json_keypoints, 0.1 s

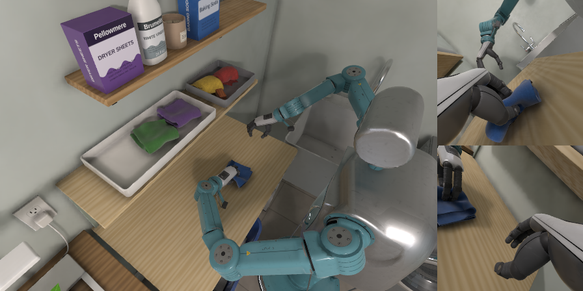R 509 -189 965, 14 7 -99, 87 46 15, 42, tips 15 18 124, 21 75 125, 4 76 125. L 492 36 882, -3 -53 -85, 6 85 -53, 6, tips 16 -41 122, 20 -62 125, 4 -61 125. Base. Camera 229 590 1787, 36 -56 -75, -82 -57 3
{"right": {"points": [492.6, -198.0, 1083.1, 481.6, -203.6, 959.7, 536.2, -174.8, 969.3], "thumb": [15.4, 18.1, 124.0], "index": [21.1, 75.2, 125.2], "middle": [4.1, 76.0, 125.3]}, "left": {"points": [495.7, 98.7, 984.3, 492.9, 46.5, 875.5, 491.2, 24.5, 889.2], "thumb": [16.4, -40.6, 122.2], "index": [20.2, -62.1, 124.9], "middle": [4.0, -61.3, 124.8]}, "base": [0.0, 0.0, 0.000]}

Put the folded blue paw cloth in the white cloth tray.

{"right": {"points": [492.9, -198.1, 1083.0, 481.9, -203.7, 959.6, 536.6, -174.8, 969.3], "thumb": [15.6, 17.9, 124.0], "index": [21.1, 75.4, 125.2], "middle": [4.1, 75.7, 124.8]}, "left": {"points": [496.4, 97.4, 988.3, 493.4, 42.8, 881.1, 492.1, 25.8, 891.6], "thumb": [17.6, -57.6, 114.6], "index": [20.2, -46.1, 118.9], "middle": [4.2, -52.3, 121.7]}}
